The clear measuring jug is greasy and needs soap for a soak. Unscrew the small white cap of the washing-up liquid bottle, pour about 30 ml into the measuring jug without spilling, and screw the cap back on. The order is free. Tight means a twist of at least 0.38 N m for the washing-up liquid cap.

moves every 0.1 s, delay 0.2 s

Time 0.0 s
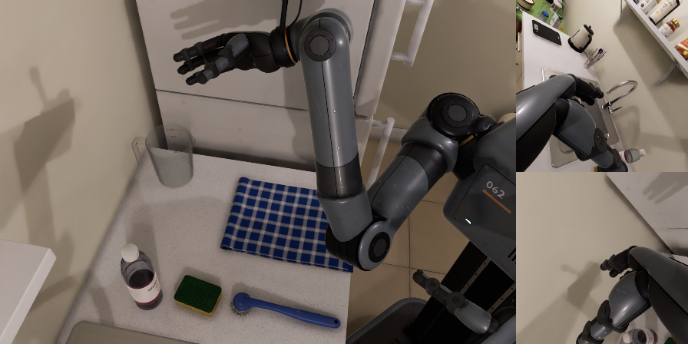C551 R474620402416518449459540582096t517487622i529606624m506607625r482607621e545673356 L551650310415522548543475587096t517513622i529394623m506393625r482393621e651673248

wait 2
Lr501511502
Lr504542495
Lr505563468
Lr504551450
Lr501524457
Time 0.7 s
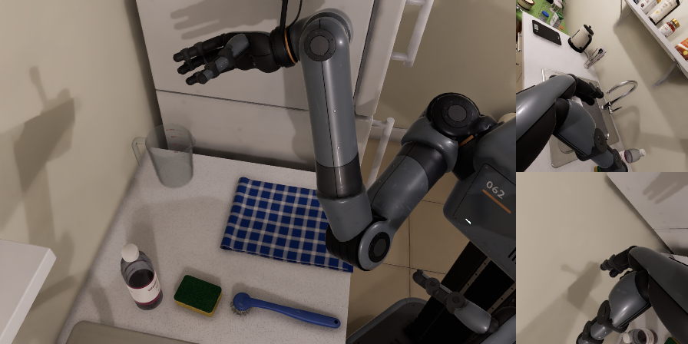C551 R474620402416518449459540582096t517487622i529606624m506607625r482607621e545673356 L551650310415522548543475587096t517513622i529394623m506393625r486437614e651673248

hold
Lr500501493
Lr500499494
R497501500501500501500 Lt500494502i499506501m500506500r500499496
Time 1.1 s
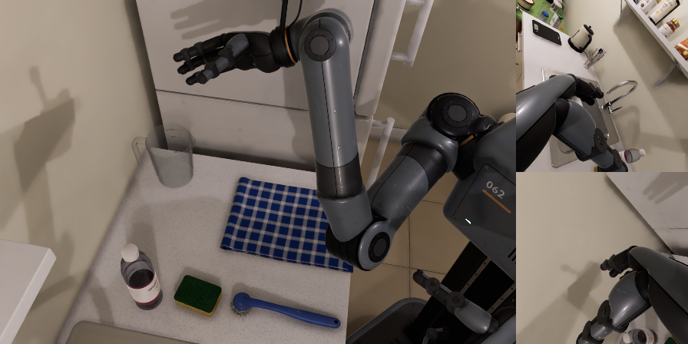C551 R474620402416518449459540582096t517487622i529606624m506607625r482607621e545673356 L551650310415522548543475587096t517513622i529394623m506393625r487461571e651673248

R492502498503500502500e498510505 Lt500489502i499511501m500512500
R483504496505500503500e493521514 Lt500488502i499511501m500512500
R472507494508500505500e490531523 Lt500489500i499512500m500512500
R463512492511499507500e490540532 Lt500491499i499512500m500512500
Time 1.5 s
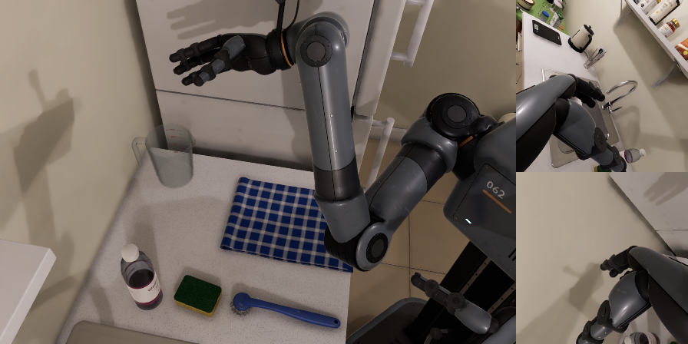C551 R470621401415518450458536584096t517487622i529606624m506607625r482607621e543678359 L551650310415522548543475587083t517503624i528405625m506404625r487460567e651673248

R458516490513498508500e491545541 Lt500491500i499511500m500512500
R458520488513496509500e495546547 Lt500495500i500504500m500505500
R460524487513494510500e499545552 Lt500495500i500503500m500504500
R465529487511493510500e504542555
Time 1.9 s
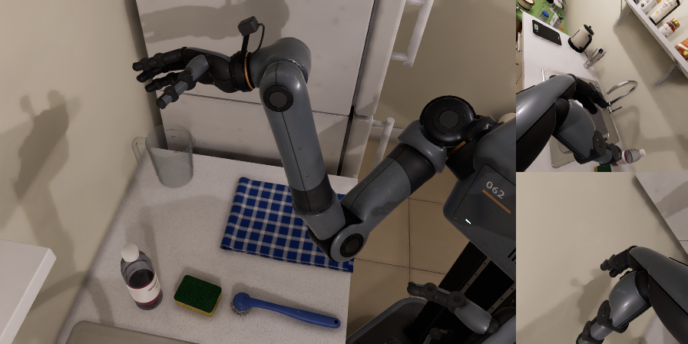C551 R453627397415517451453514587096t517487622i529606623m506607625r482607621e539696375 L551650310415522548543475587059t517492624i527417625m506417625r487460567e651673248

R470534487510491510500e512537547 Lt500496500i500502500
R476539487508488510500e519532532 Lt500495500i500503500m500503500r500500499
R482542487507487509500e523529524 Lt500485498i499508499m500508498r500500497
R488545488505487509500e525526523 Lt500497500i500502500m500502500r500500499
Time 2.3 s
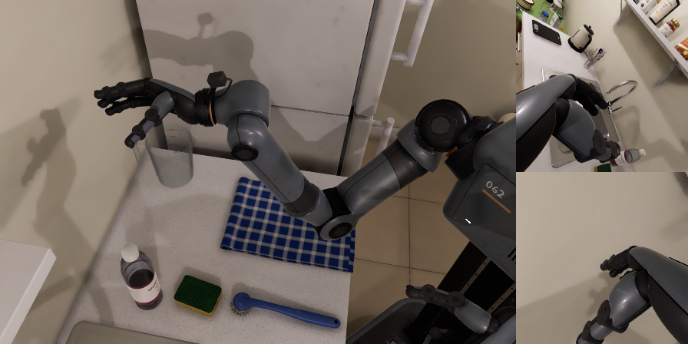C551 R439642391420513442441493580096t517487622i529606623m506607625r482607621e543712395 L551650310415522548543475587053t517488624i527419625m506419625r487460567e651673248

R492547490504486508500 Lt500503500i500497500m500498500r500500501
R497549493502486506500
R500549495501486505500 Lm500497500
R503549495501486504500
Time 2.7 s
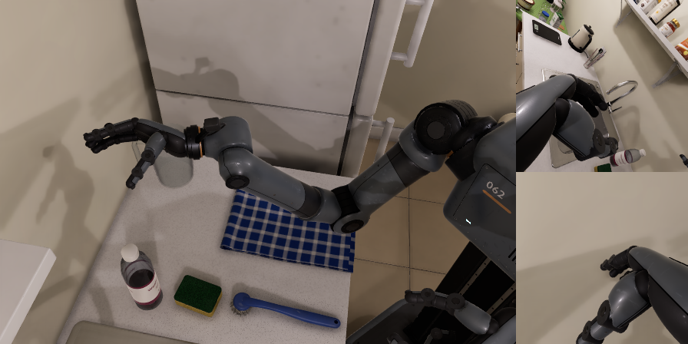C551 R436663386432509427427481566096t517487622i529606623m506607625r482607621e554723406 L551650310415522548543475587049t517486623i527420625m506420624r487460567e651673248

R505549496500486502500
R506549497499487500500e517503549
R507549497499487499500e514496551
R506550497499488497500e510491548
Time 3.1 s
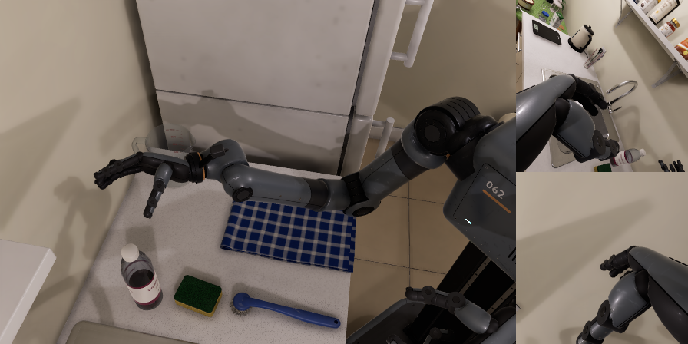C551 R438684383448506415416478550096t517487622i529606623m506607625r482607621e563727424 L551650310415522548543475587052t517487623i527419625m506419624r487460567e651673248

R506549498499489495500
R505549497500490492500
R503549496500492491500
R502546496500494490500
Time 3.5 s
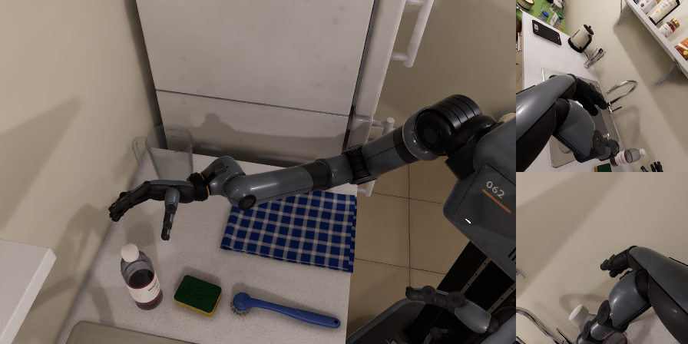C551 R441706382463508407408485535096t517487622i529606623m506607625r482607621e566721444 L551650310415522548543475587052t517487623i527419625m506419624r487460567e651673248

R500540496501495490500
R500530497501496492500
R500519498501498495500
R500510499501499497500
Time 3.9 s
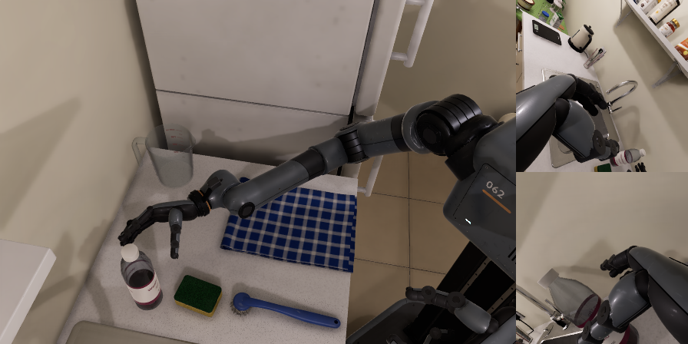C551 R442723380472512405404498528096t517487622i529606623m506607625r482607621e561714452 L551650310415522548543475587052t517487623i527419625m506419624r487460567e651673248

R500503499
hold
R500500500
hold
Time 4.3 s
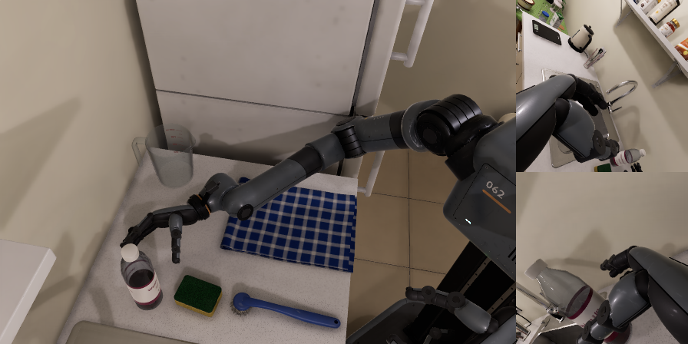C551 R442726380473514405404500527096t517487622i529606623m506607625r482607621e560712453 L551650310415522548543475587052t517487623i527419625m506419624r487460567e651673248

R499499498
R498499494
R496498488
R494498480
R493499475
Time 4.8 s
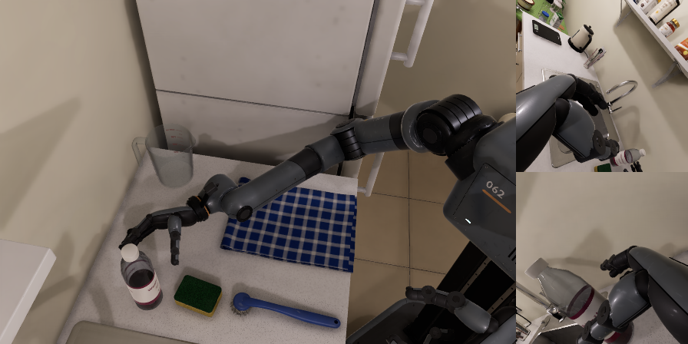C551 R441726377473514405404500527096t517487622i529606623m506607625r482607621e560714450 L551650310415522548543475587052t517487623i527419625m506419624r487460567e651673248

R492500472
R492501473
R493502475
R494502479t500504501i500496501m500495500r500495500
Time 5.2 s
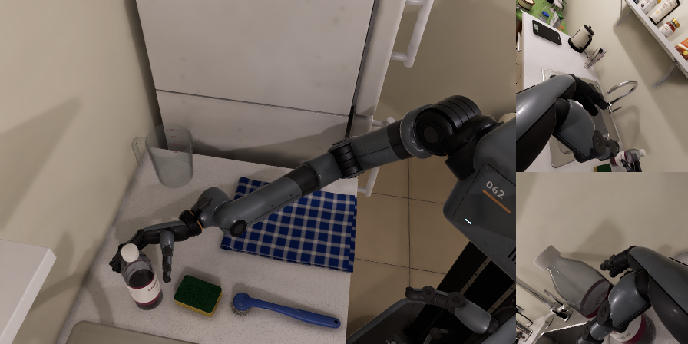C551 R438726366473514405404500527096t517487622i529606623m506607625r482607621e557719438 L551650310415522548543475587052t517487623i527419625m506419624r487460567e651673248

R495502483
R496501488i500496501m500495500r500495500
R498501493t500505501m500499500r500497500
R499500497t500502501i500498500m500498500
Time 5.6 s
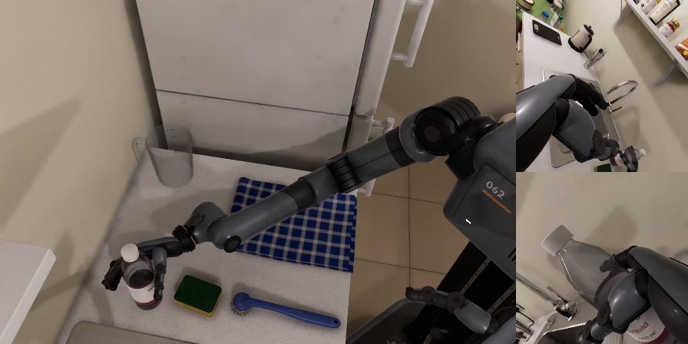C551 R435727358473514405404500527094t517491623i529602625m506602625r482602621e555720430 L551650310415522548543475587052t517487623i527419625m506419624r487460567e651673248

R500500499t500502501
hold
hold
Rt500499500m500495500r500495500
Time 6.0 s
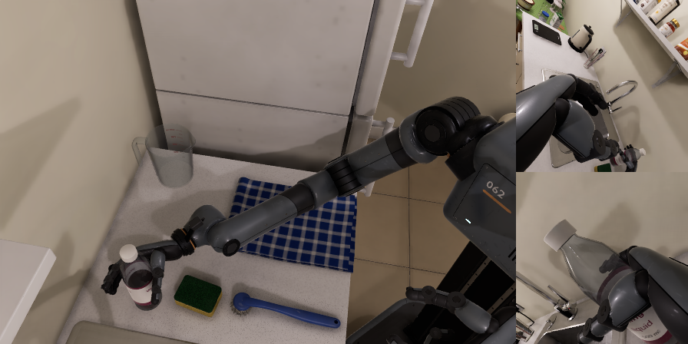C551 R435727357473514405404500527091t517493624i528600625m506600625r483600621e555721429 L551650310415522548543475587052t517487623i527419625m506419624r487460567e651673248

hold
Rm500495500r500495500
Rm500495500r500495500
Rm500495500r500495500
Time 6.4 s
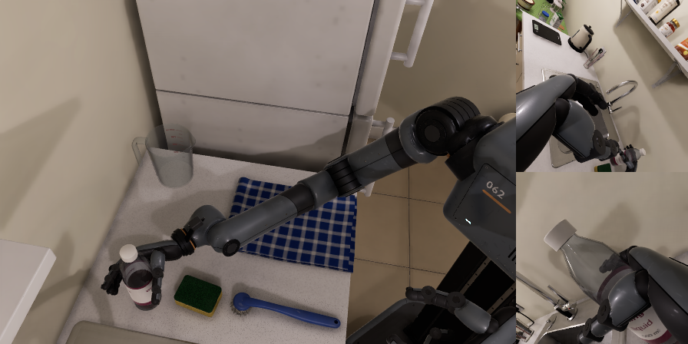C551 R435727357473514405404500527090t517492623i528600624m506596625r483595621e555721429 L551650310415522548543475587052t517487623i527419625m506419624r487460567e651673248

Rm500495500r500495500
Rm500495500r500495500
Rm500495500r500495500
Rm500495500r500495500
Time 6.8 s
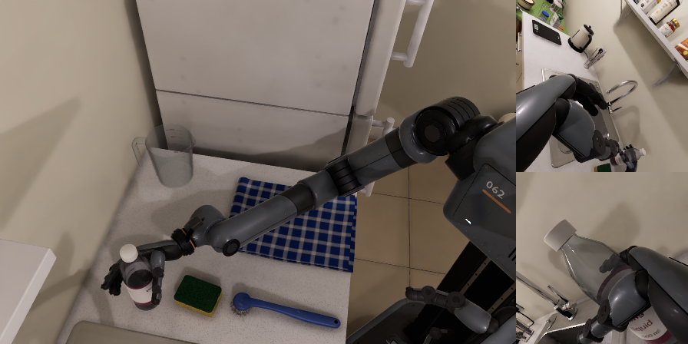C551 R435727357473514405404500527087t517492623i528600624m506589625r484589621e555721429 L551650310415522548543475587052t517487623i527419625m506419624r487460567e651673248

Rm500495500r500495500
Rm500495500r500495500
Rm500495500r500495500
Rm500495500r500495500
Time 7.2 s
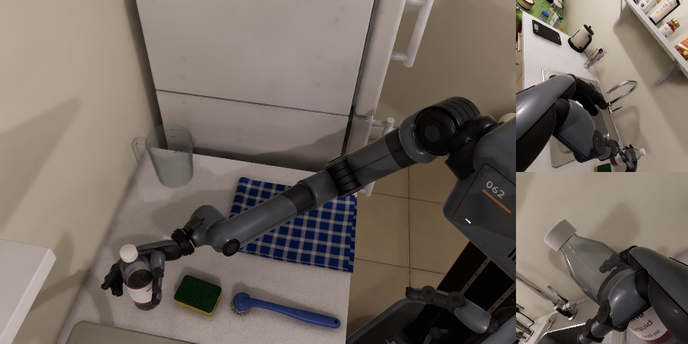C551 R435727357473514405404500527084t517492623i528600624m506583625r484583621e555721429 L551650310415522548543475587052t517487623i527419625m506419624r487460567e651673248

Rm500495500r500495500
Rm500495500r500495500
Rm500495500r500495500
Rm500495500r500495500
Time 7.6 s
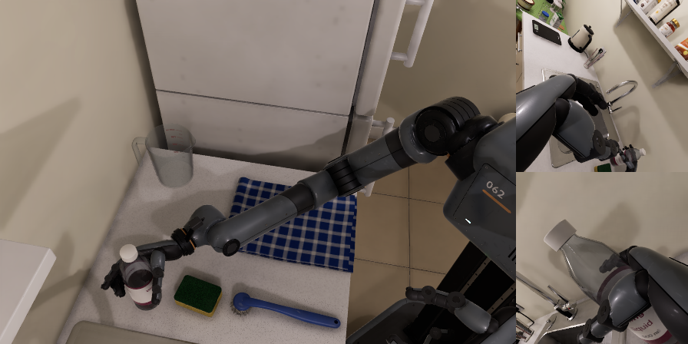C551 R435727357473514405404500527080t517491623i528600624m506577625r485577621e555721429 L551650310415522548543475587052t517487623i527419625m506419624r487460567e651673248

Rm500495500r500495500
Rm500495500r500495500
Rm500495500r500495500
Rm500495500r500495500
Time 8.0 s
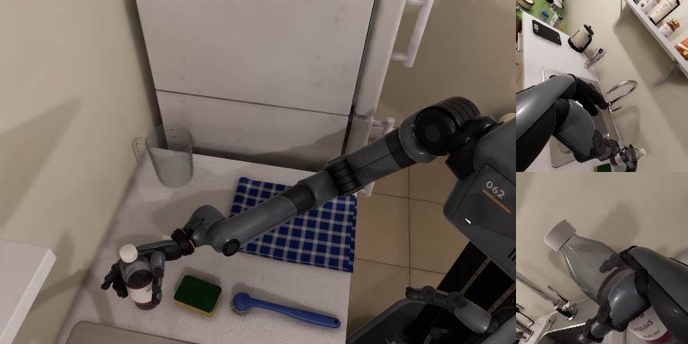C551 R435727357473514405404500527077t517491623i528600624m506571625r485570621e555721429 L551650310415522548543475587052t517487623i527419625m506419624r487460567e651673248

Rm500495500r500501500
Rm500495500
Rm500495500
Rm500498500
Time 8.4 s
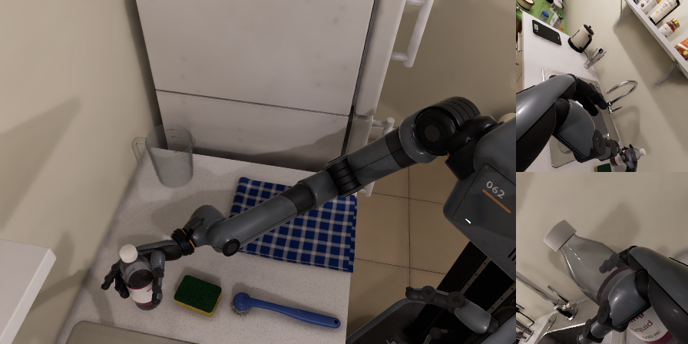C551 R435727357473514405404500527075t517491623i528600625m506565625r485570621e555721429 L551650310415522548543475587052t517487623i527419625m506419624r487460567e651673248

Rt500519503i499490502m500497498r499506500
Rt501536503i499480503m500493497
Rt501546499i498475501m500490495
Rt501535498i499480500m500489495
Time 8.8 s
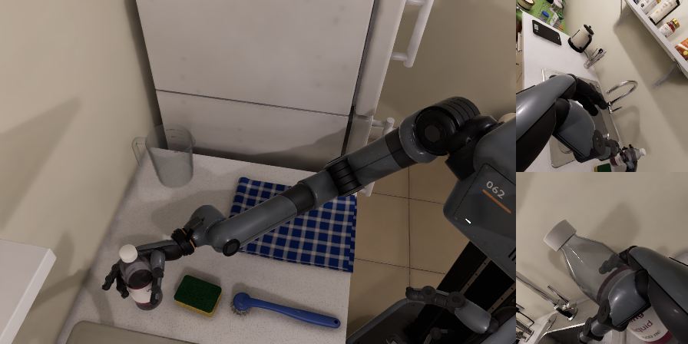C551 R435727357473514405404500527055t517505626i528592626m506561623r485575621e555721429 L551650310415522548543475587052t517487623i527419625m506419624r487460567e651673248

Rt500525498i499484500r500497499
Ri500489500r500496499
Rt500518498
Rm500492498r500502500
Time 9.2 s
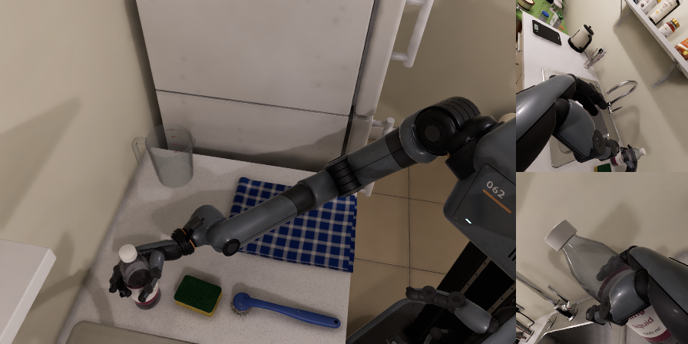C551 R435727357473514405404500527034t517520626i527583626m506558621r485573620e555721429 L551650310415522548543475587052t517487623i527419625m506419624r487460567e651673248

hold
hold
R500497500i500492501r500498500 L497501503499500499500
R500492501i500492501m500493498r500496500 L493504506497501498500
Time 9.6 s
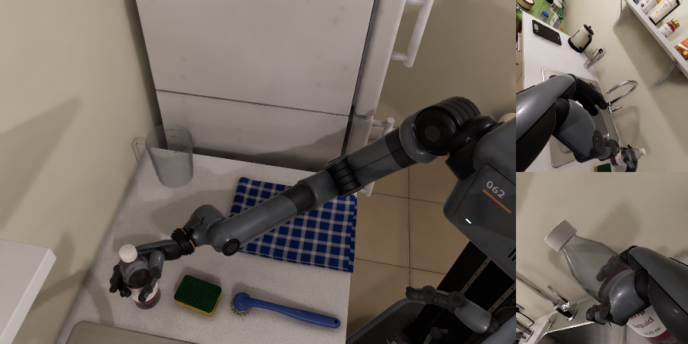C551 R435727357473514405404500527033t517520626i527582626m506558622r485575620e555721429 L551650310415522548543475587052t517487623i527419625m506419624r487460567e651673248

R501482502500500501500 L486507511493502496500
R505475504501500502500i500490500r500503501 L482509517490503494500
R513472504502499503500 L478512522489504493500
R520472502504498505500 L474514525487504492500
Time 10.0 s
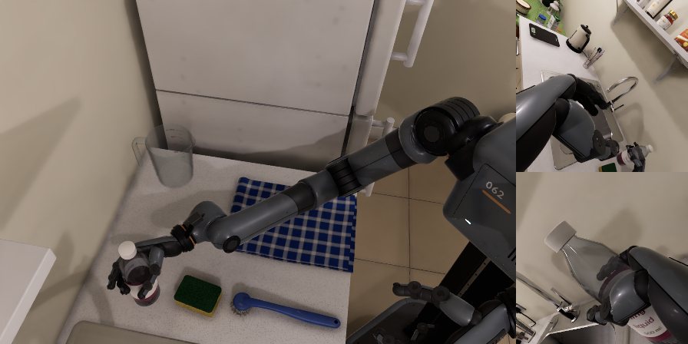C551 R436721358473514405404499527034t516520626i527584627m506558623r485572621e556722429 L545653315418532548544480588052t517487623i527419625m506419624r487460567e641670248

R529478498506498509500 L473515525486504492500
R537485493507497512500t501519498i500491500m500494498r500499499 L473515525486504492500
R543490489508496513500 L473515524487504492500
R546493487509495514500i500491500r500498499 L473515524487504492500e461490523
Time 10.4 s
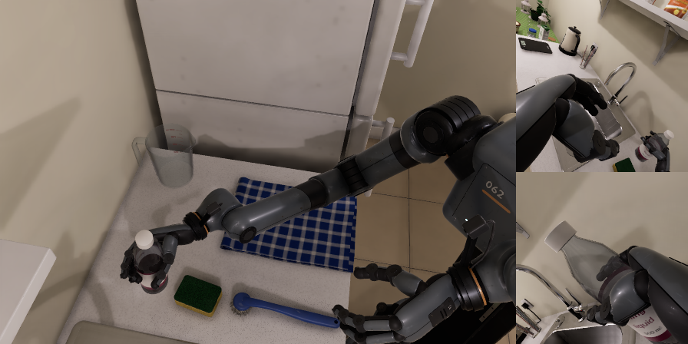C551 R448712357474519405404485524033t516520626i527582626m506558623r485575621e564725432 L533661325426551545548492588052t517487623i527419625m506419624r487460567e622664254

R547495486509495515500i500492500r500498500 L473516524486504492500e463492525
R548495486509495515500 L473516524486504492500
R547495486510496515500 L476514522488504493500
R546493486509496514500i501492501m500495499r500503501 L480512519490503494500
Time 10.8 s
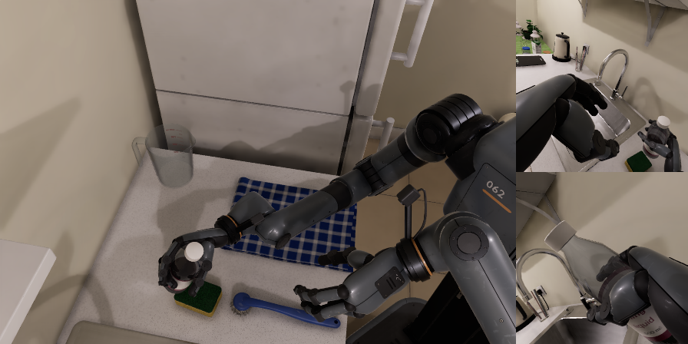C551 R468710352475526407409462514033t516520626i527582626m506558623r485573620e578729436 L521669336437569536553504585052t517487623i527419625m506419624r487460567e605660264

R542492487508496512500i501492501 L486508513493502496500
R536493488507496510500i501492501 L492504507495503498500
R525494491504497507500t502519498i500490500r500500499 L497502503493509502500
R514496495502498504500i500489500r500498499 L500500501488516506500
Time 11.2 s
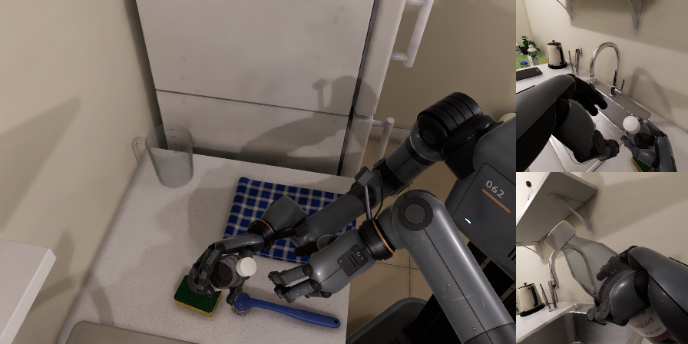C551 R486707347473533409417445504035t516520626i527584627m506559623r485576621e589730438 L514673342444577530557510581052t517487623i527419625m506419624r487460567e598656271

R507498497502499502500i500489500m500495499r500497499 L501500499481525511500
Ri501491500 L501500499477532513500
Ri501491500r500499500 L502499499480529512500
Ri501491500r500502501 L502499500485522509500
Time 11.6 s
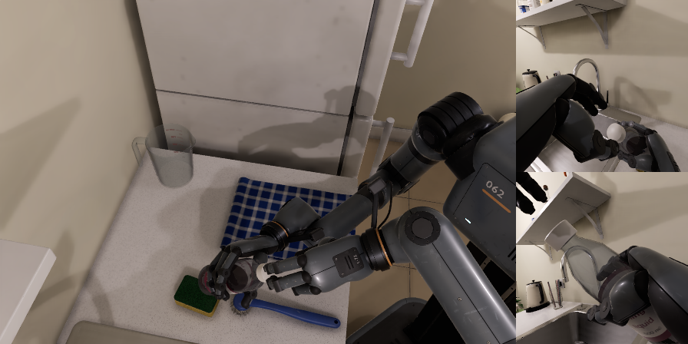C551 R490706345473534410419442502034t516520626i527583626m506559624r485573620e591730438 L514674342444577529578538550052t517487623i527419625m506419624r487460567e606654263

Ri501492500r500503501 L501500501492512505500
Ri501492500
Ri501492500
Ri501492500r500498499
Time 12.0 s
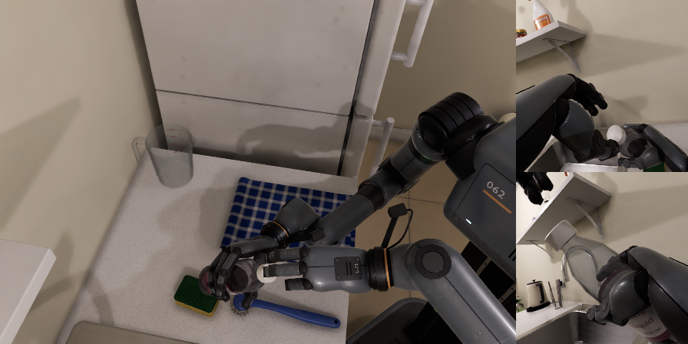C551 R490707345474534410419442502034t516520626i527582626m506559624r485575621e591730438 L514673342443577530582550527052t517487623i527419625m506419624r487460567e611653259

Ri501493500
Ri501493501 L499502499
Ri501493501 L497505500
Ri501492501m500495499 L493510501500500499500
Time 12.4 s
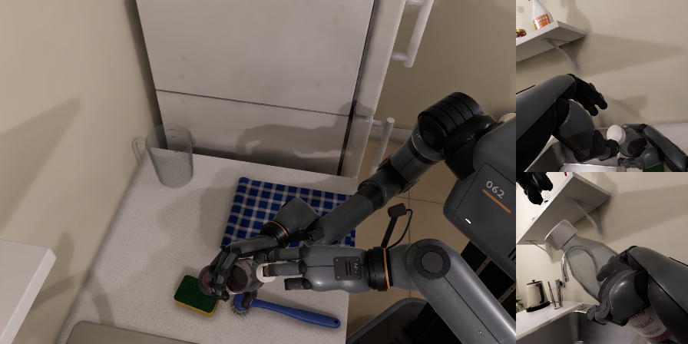C551 R490707345474534410419442502034t517520626i527582626m506559624r485574620e591730438 L514674342443577530582550527052t517487623i527419625m506419624r487460567e611654260

Rt501519497i501490500m500496499 L490515501
Ri501490500 L489517502
Ri501490500 L490517502
Ri501492501m500495499 L491514502
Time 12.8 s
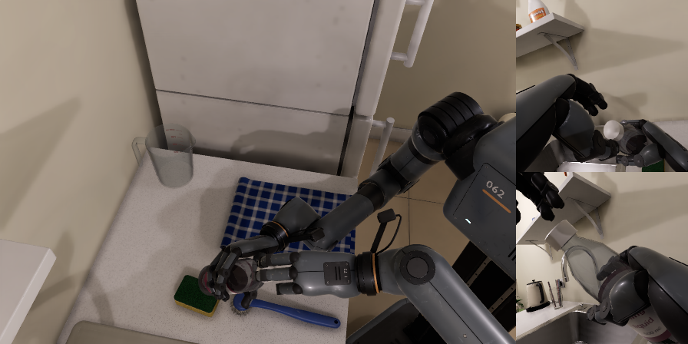C551 R490707345474534410419442502033t517521625i527583626m506560624r485574620e591730438 L510680342444577530583549527052t517487623i527419625m506419624r487460567e609657261

Rt500518498i501492501 L493511503
Ri501491500 L496507503
Ri501490500 L498504502
Ri501491500 L499501501
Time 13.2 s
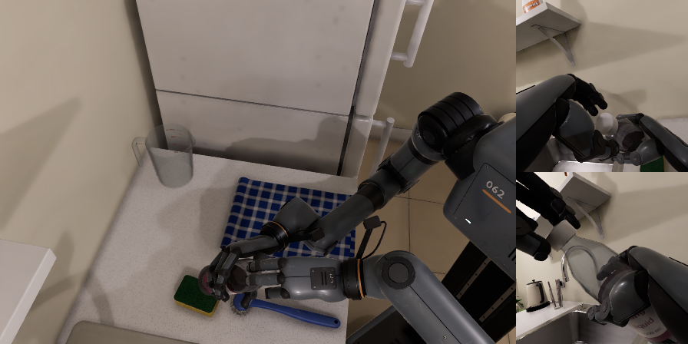C551 R490707345474534410419442502034t516521625i527584627m506560624r485574620e591730438 L506685343444577530583549527052t517487623i527419625m506419624r487460567e607660263

Ri501492500m500495498
Ri501492500 L501499500
Ri502493500 Lt500496500i500503500m500502500
Ri502493501 Lt500494500i500505500m500505500
Ri502493501
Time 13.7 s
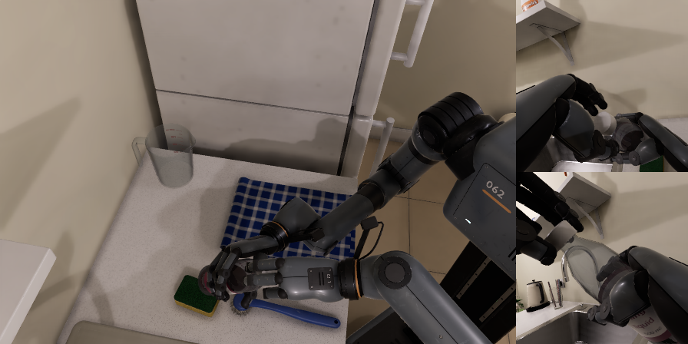C551 R490707345474534410419442502033t516521625i527582626m506560624r485574620e591730438 L506685344444577530583549527051t517486623i527419625m506419624r487460567e606660263

Ri502492500 Lt500496500i500505500m500505500
Ri501490500m500496499 Lt500497500i500505500m500504500
Ri502491500 Lt500497500i500505500m500504500
Ri502493500 Lt500497500i500505500m500504500
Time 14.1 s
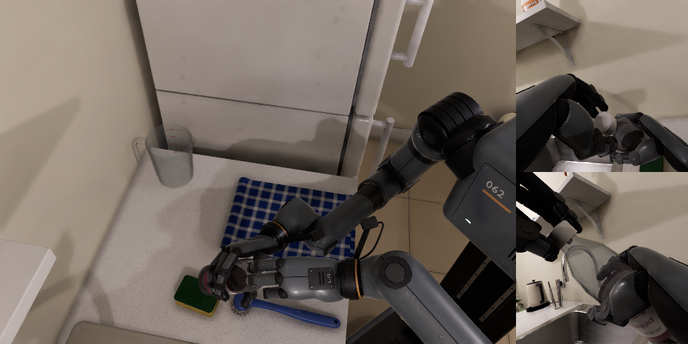C551 R490707345474534410419442502034t516521625i527582626m506560624r485574620e591730438 L506685344444577530583549527039t517481623i526426625m506425624r487460567e606660263

Ri502493501 Lt500496500i500505500m500504500
Ri502493501 Li500505500m500504500
Ri502492501 Lt500496500i500505500m500504500
Ri502490500 Lt500501500i500500499m500504500
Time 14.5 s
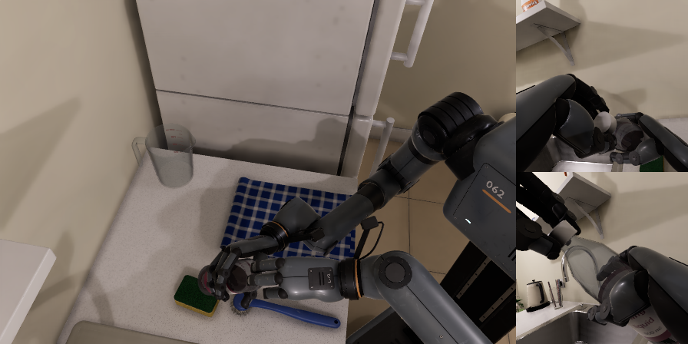C551 R490707345474534410419442502035t516521625i527584626m506560624r485574620e591730438 L506685344444577530583549527030t517477624i526431625m506430624r487460567e606660263

Rt502520497i502490500 Li500499500m500504501
Ri502491500 Lm500504500
Ri502492500 Lm500502500
Ri502492501 Lt501488498i500506499m500505498r500500499
Ri502493501 Lt501479495i499510497m500508496r500500497
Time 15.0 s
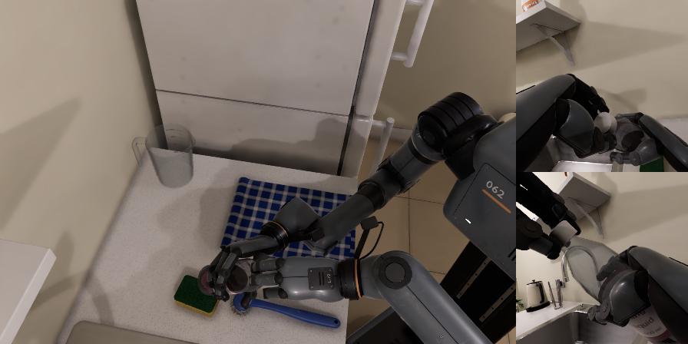C551 R490707345474534410419442502033t516522625i527583626m506560624r485574620e591730438 L506685343444577530583549527029t517478624i526431625m506435625r487460567e606660263

Ri502492501 Lt501481495
Ri502490500 Lt502479494i499511497m500510496r500500497
Ri502490500 Lt503476492i499513496m500511495r500500497
Ri502490500 Lt503474491i499514496m500512495r500500497
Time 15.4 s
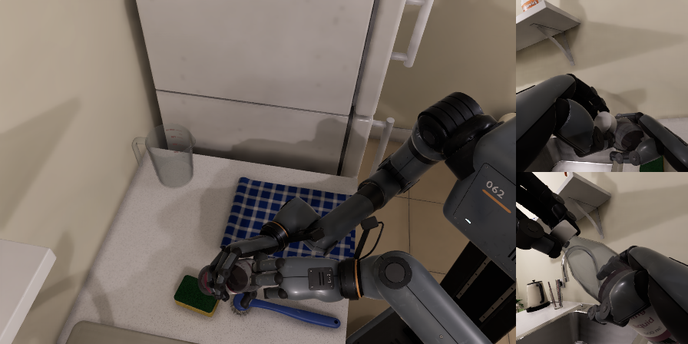C551 R490707345474534410419442502034t516522625i527585627m506560624r485574620e591730438 L506686344444577530583549527024t517474623i525432624m506436624r487460564e606660263

Ri502492500 Lt504472490i499516495m500514494r500500497
Ri502492500 Lt504471490r500500497
Ri502493500 Li499517495
Ri502493501 Lt504470489m500515494r500499498
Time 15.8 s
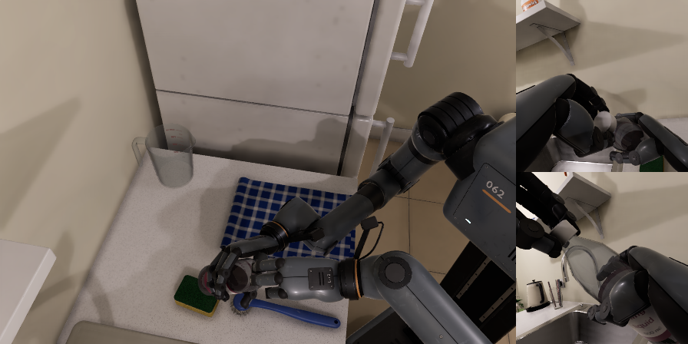C551 R490707345474534410419442502033t516522625i527583626m506560624r485574620e591730438 L506686344444577530583549527023t516473623i525432624m506436624r487460560e606660263

Ri502493501 Lt504469488i499518495r500499498
Ri502493501 Lt505468488
Ri502491500 Lt505467487i499518494m500515493r500499499
Ri502490500 L501499500i498519494m500516493
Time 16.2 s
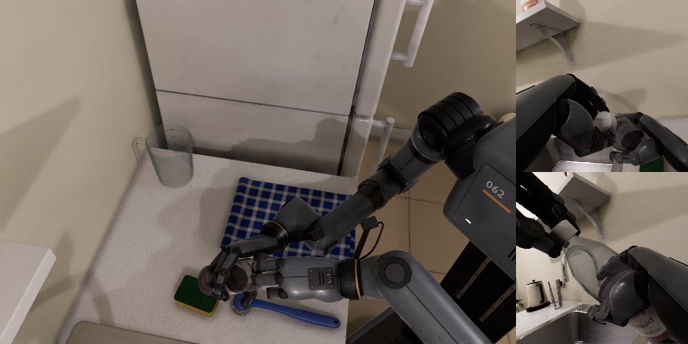C551 R490707345474534410419442502033t516522625i527584626m506560624r485574620e591730438 L506685344444577530583549527022t516473623i525432625m506437624r487458557e606660263

Ri502491500 Lt505466486r500499499
Ri502492500 Li498519493
Ri502493501 Lt505465485i498520493m500517492
Ri502493501 L501500500501499499500t506464485
Ri502493500 L501500500503496498500t506463484i498521493
Ri502491500 L501500500506492496500t506462483m500518491
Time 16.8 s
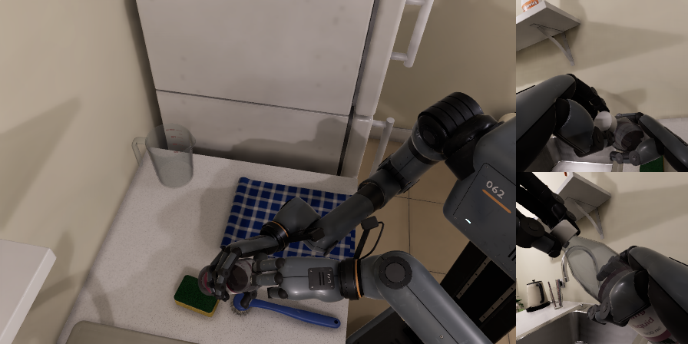C551 R490706345474534410419442502033t516522625i527584626m506560624r485574620e591730438 L506685343444577530583549528022t516473623i525432625m506437624r486458556e606660263

Ri502491500 L501500500508488495500
Ri502493501 L501500501510486494500
Ri503493501 L501499500511485494500e490508510
Ri503492500 L502500500511485494500t512462483
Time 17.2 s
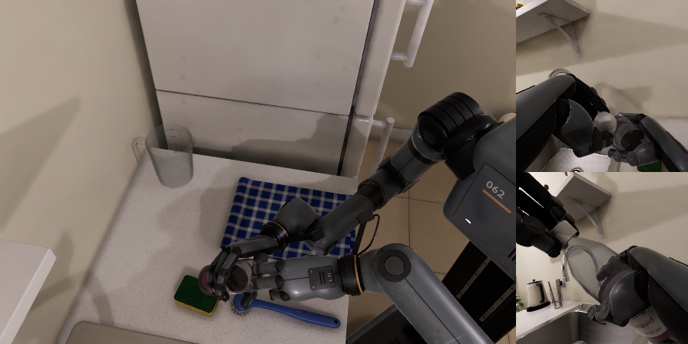C551 R490707345474534410419442502033t516522625i527583626m506560624r485574620e591730439 L506685344445577530580541543022t513473623i525433625m506436624r486458556e603662266

Ri503491500 L502500500510485494500
Ri503492500 L502500500510484493500t516462483
Ri503494501 L501500500511484493500
Ri503494501 L502500500511484493500t519462483i498518493m500522490
